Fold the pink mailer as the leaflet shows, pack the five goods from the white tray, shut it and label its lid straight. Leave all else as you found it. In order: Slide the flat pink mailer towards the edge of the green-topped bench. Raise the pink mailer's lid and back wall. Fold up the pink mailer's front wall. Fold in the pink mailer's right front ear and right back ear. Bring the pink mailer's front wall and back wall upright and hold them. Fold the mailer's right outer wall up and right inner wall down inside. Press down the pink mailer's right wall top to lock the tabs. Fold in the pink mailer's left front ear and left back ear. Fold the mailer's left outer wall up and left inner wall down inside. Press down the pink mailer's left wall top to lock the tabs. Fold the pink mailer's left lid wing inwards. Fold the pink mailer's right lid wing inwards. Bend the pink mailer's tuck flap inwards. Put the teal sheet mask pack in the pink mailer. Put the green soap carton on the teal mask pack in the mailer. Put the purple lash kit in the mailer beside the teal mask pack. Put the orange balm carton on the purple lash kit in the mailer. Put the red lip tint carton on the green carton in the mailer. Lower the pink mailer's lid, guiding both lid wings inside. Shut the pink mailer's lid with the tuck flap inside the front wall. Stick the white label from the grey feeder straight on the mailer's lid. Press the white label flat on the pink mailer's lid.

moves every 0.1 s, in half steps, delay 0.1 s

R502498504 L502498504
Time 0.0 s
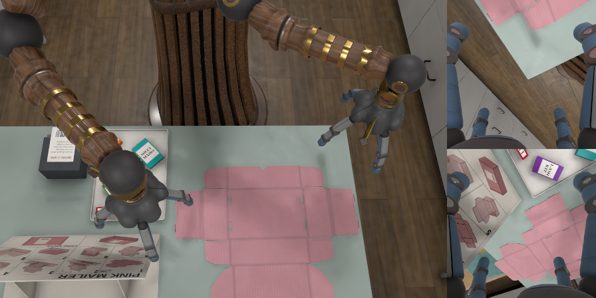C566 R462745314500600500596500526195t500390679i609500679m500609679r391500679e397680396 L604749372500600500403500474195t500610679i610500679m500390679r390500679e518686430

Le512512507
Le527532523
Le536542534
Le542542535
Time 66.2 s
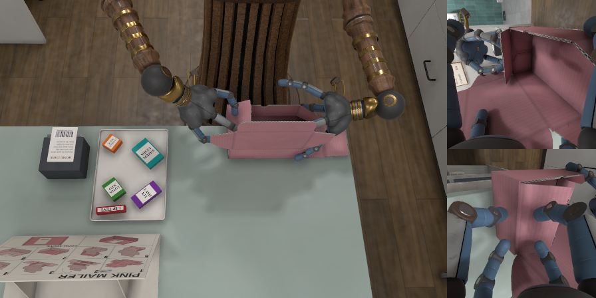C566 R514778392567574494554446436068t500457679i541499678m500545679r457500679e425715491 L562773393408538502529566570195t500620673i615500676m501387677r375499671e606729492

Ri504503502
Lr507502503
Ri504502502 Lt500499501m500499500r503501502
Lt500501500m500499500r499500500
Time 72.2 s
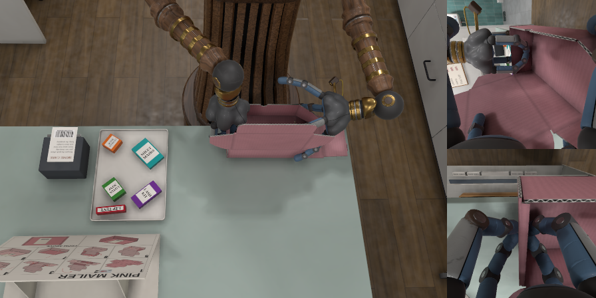C566 R516794392502599489572491431011t500483671i514502670m502514670r486496670e453726484 L560773393408538503529565570195t500624671i621500672m500379672r372499667e606729492

R502504504501502506500t500499500i501500500m500501500r499500500
Rt500499500i502500500m500502500r498500500
Rt500498500i502500500m500502500r497501500 L496500502i502500498m500497498r500501500
Rt500498500i503500500m500503500r497501500 Lt500497501i497500501m499500500r504501502
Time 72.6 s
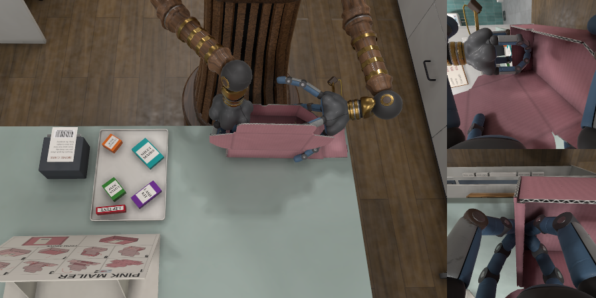C566 R516794392497599490571495430014t500482672i516503670m503515670r485495670e456727483 L560772393408538502529566570195t500624670i621500671m500379671r370499666e606729493

Rt500489503i512499504m499512504r487502504 Lt500494503i492500504m500505503r508501505
R501500502t500482506i519498507m498519507r480504507 Lt500491504i486500506m500511505r514501507
Rt500479507i518498507m498517507r481504507 Lt500489505i482500507m500516506r518501508
Rt500490504m498512505 Lt500492503i489500504m499509503r513502506
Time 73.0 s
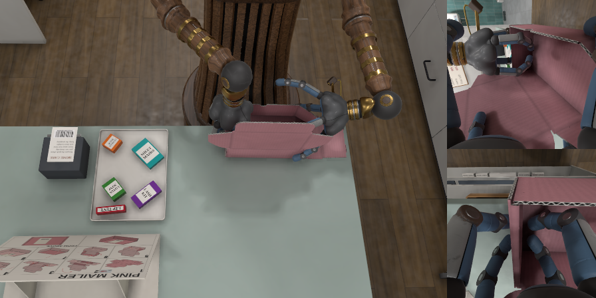C566 R516795392497599490571495430041t500468676i529501675m501529675r470498675e456727483 L559773393407538503529566570195t500619672i612500675m501386674r375498668e606729493

R499494503499500498500i506499502m499506502 Lt500493504i495500503m498501502
R497482504498500496500i503499501m499504501r498500501 Lt500497503i503500500m498492499r505505504
R496466502500498496500i502499501 Lt500499502i507500499m499490497r503506503
R496446502500498496500r499500501e496498497 Lt500500501i508500497m499491496r503505502
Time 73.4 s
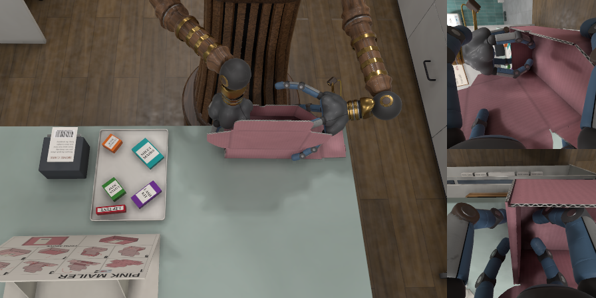C566 R516792393498599489571494430056t500461679i538500678m500537678r462500678e455726484 L559773393407537503529566570195t500617674i606500678m500389677r376497669e606729493

R498432501e502500495 Lt500500499i507500498r503504502
R498422501e513504494 Li505500498m500495498
R501428502e522506494 Lt500500499i504500498m500496498r503502501
R501458502 Lr503502501
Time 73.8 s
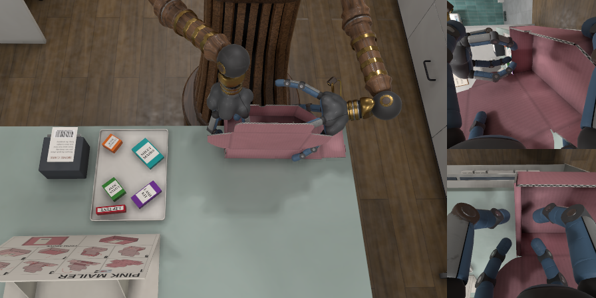C566 R516777392500599489572492431057t500461679i538500678m500538678r461500679e455726483 L559772393407538503529566570195t500618673i614500676m500383674r374499668e606729492

Li502500499r502502501
Li502500499
Lt500500501
R508502503
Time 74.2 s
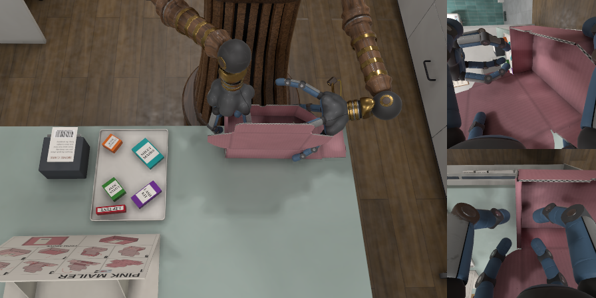C566 R516774392500599489572493430057t500461679i538500678m500538678r461500679e457727483 L559772393407537503529566570195t500619673i617500675m501382673r373499668e606729493

R530510508500502500500 Lm499498499r502501501
R545518509500504500500
R530524508
R511524504
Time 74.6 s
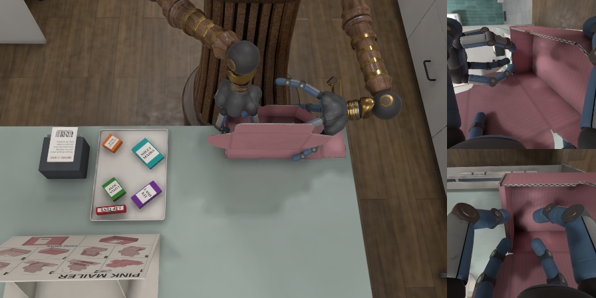C566 R522777393500599490570493429056t500462678i538500678m500538678r461500679e460728482 L559773393407538503529566570195t500620673i617500674m500381673r373498668e606729493

R503520501t500498502
hold
Rt500496504
Rt500495504
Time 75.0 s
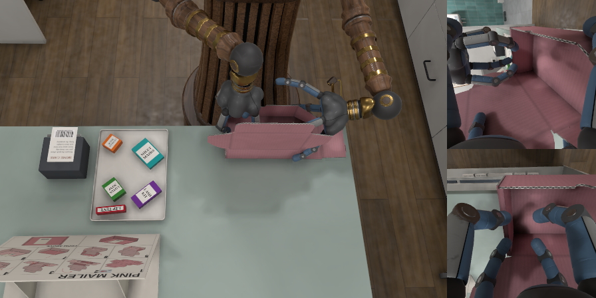C566 R522778394498600491570495429054t500464677i538500678m500538678r461500679e463728482 L559773393407538503529566570195t500620673i617500674m500381673r373498667e606729492

R506510499497502493500t500498503i497500501m500497501r504500500
R513488498498504487500t500504502i492500501m500491501r510500500
R523474498499508480500t500510501i488500500m500488500r513500500
R531476496501514475500t500503499i497500499m500497499r503500499
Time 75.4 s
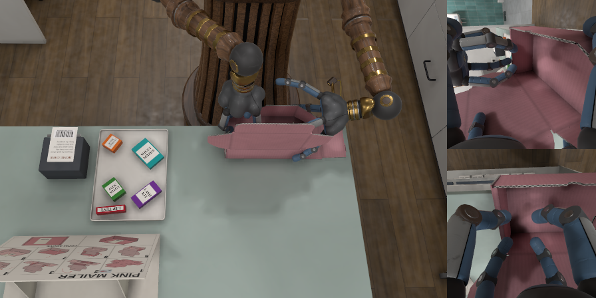C566 R524776393502600492569492428049t500465679i534500680m500534680r467500679e464728482 L559773393407538503529566570195t500620673i617500674m500381673r373498668e606730492

R539490497503518470500t500511495i485500493m500485493r515500493
R541498498505518469500t500504500i496500500m500496500r504500500e493498503
R537508498505518469500t500506498i491500497m500491497r509500497
R532536498501518470500t500512494i482500490m500482490r519500490
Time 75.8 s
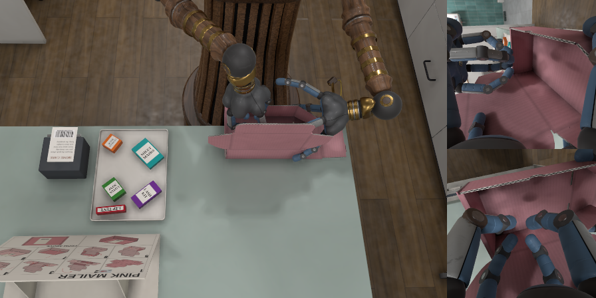C566 R534774392522597493556481419028t500475677i524500677m500523677r477500677e464728483 L559772393407538503529566570195t500620673i617500674m500381673r373498667e606729493

R524564499499516474500t500500502i501500502m500501502r498500502 Lt500500499r501501501
R519584502496516478500t500503500i496500499m500496499r504500499 Lt500500499m500499500r501500500
R512586503496514482500t500491505i513500507m500512507r488500507 Lt500501499i501500499r499500499
R504568503t500496501i507500503m500507503 Lt500502500i502500499m500498499r499500499
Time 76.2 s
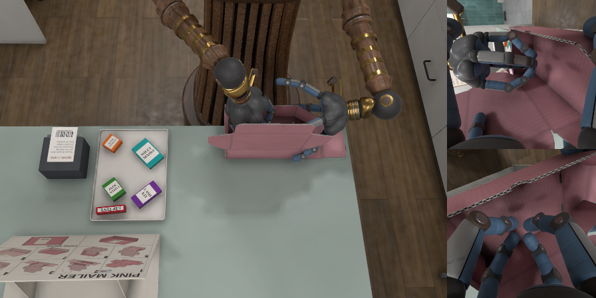C566 R540791392539592488540472413019t500479677i518500675m500518675r483500675e456727488 L559772393407538503529566570195t500620672i617500674m500380673r372498667e606729493

R501544502496502495500t500496502e487496502 Lt500503499i503500498m500497498r497500499
R499522503e488496499 Lt500503498i504500498m500496497r497501498
Rt500497502i499500500m500499500r499500501e496500497 Lt500508493i510500493m500490493r492501496
R498512501500500500500t500499501i495500498m500494498r503499499 Lt500513489i513500492m499484490r490502495
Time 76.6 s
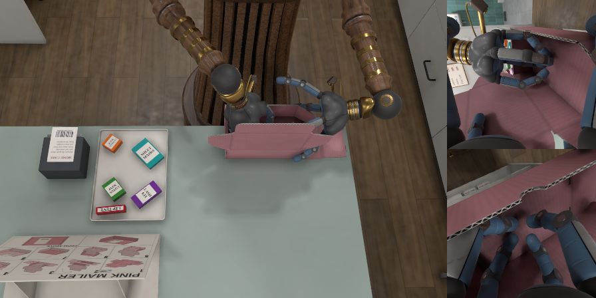C566 R540795392540591487538470413025t500480676i525500678m500524678r479501677e454726488 L559772393407538503529566570195t500623671i621500672m501379671r369498665e606729492

Rt500501500i491500496m500490496r507498497 Lt500510492i511500493m499484490r490502495
Ri493500497m500493497r505498498 Lt500504496m499486491r494502496
Rt500498502i497500499m500497499r502499500 Lm499491493r497502498
Rt500495503i501500501m500502501r498500501 Lt500499501r499502499
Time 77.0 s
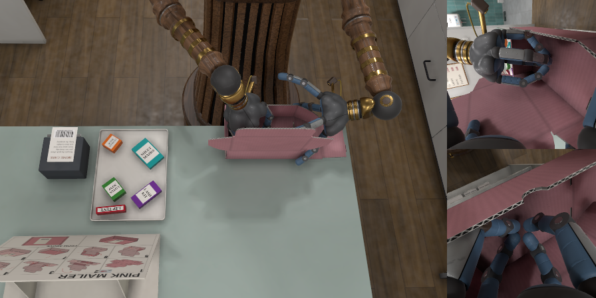C566 R540796392540591487538471412013t500484674i517500675m500516675r484500675e455726488 L559773393407538503529566570195t500634662i632500665m500365663r359500660e606729492

Rt500494504i503500502m500504502r496500502 Lr500501500
Rr495500502
Rt500493504i504500502m500504502r494500503 L501500502r501500500
R500508500m500503501 L518498500m499493495r502500501
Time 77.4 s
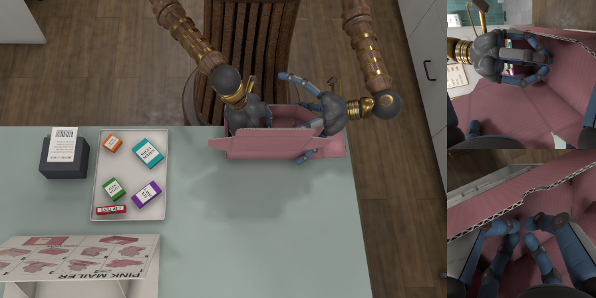C566 R540796392540591487538470412016t500483675i520500677m500520677r483500675e455726488 L559772393407538503529566570195t500633663i633500665m500365663r359501660e606729492

R500512500i503500501m500503501r494500503 L539496497500496500500r502500501
R500514500 L549496496500494500500m499494495
R500516500t500493504 L549496496t500498501i499500500m499498497r503499501
L536498496503496501500t500492506i493500504m500507503r509499504
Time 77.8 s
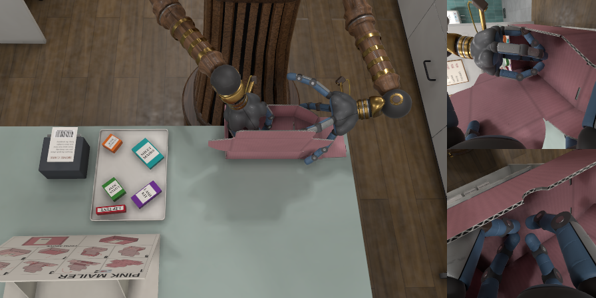C566 R540796392540591487538470412019t500484674i523500678m500523678r483500675e455726488 L569772392407538500527566570195t500633663i633500664m500365663r362501662e606729491

Ri501500500m500501500 L517502498t500487510i488500508m500512508r513499508
Rr493500503 L507504501500500500500i488500508m500512509r513500508
L503502501t500490507i488500508m500512509r511500508
L503502501t500491506i487500508m500513508r512500508
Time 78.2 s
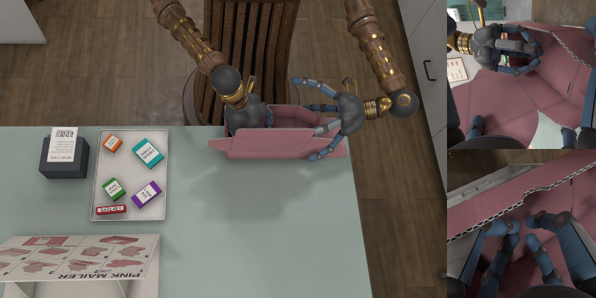C566 R540796392540591487538471412020t500484674i523500678m500523678r483500675e455726488 L572772392407537500526566571195t500621672i622500672m500376671r375500670e606729490

Ri499500500m500499500r495499503 L504502500t500491505i488500506m500515507r512500508
Rt500493504i498500499m500498499 L507502501t500492504i489500504m500513505r513500506
Rt500494504r496499502 L505502502t500493502i496500501m500505502r508500503
L504502500t500494501i497500501m500503501r505500502
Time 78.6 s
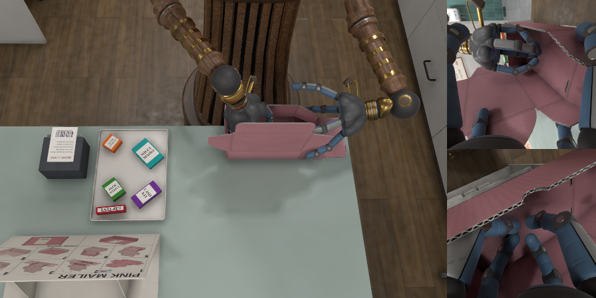C566 R540796392540591487538471412019t500484674i523500678m500522678r483501675e455726488 L573773392407537499526566571195t500610678i608500679m500392679r389500678e606729490

Ri499500500 L504502500t500502499i494500502m500505502r507500503
Ri499500500m500499500 L505502502t500492502i475500506m499525506r526500507
L505502502t500480504i456500505m499544505r544500506
L505502502r540500504
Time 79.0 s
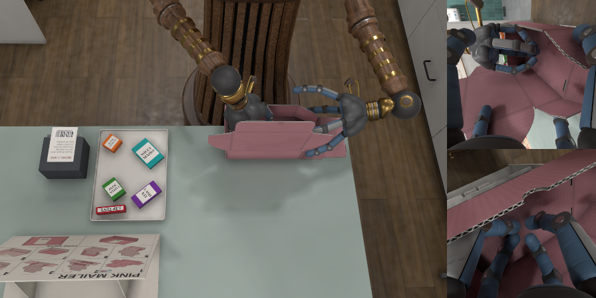C566 R540796392540591487538471412017t500484674i521500677m500522677r483501675e455726488 L574774392407537499526566571180t500605679i594500682m500405683r401500682e606729489

Rt500493504r496499503 L503502501t500487504i479500499m500521499r523501500
Ri501500500m500501500r495499503 L503502501t500495501i501500497m500500497r502501497
L503502501t500487497i497500494m500503494r508500494
Ri501500501m500501501 L501504502t500490496i503500496m500497496r503500495
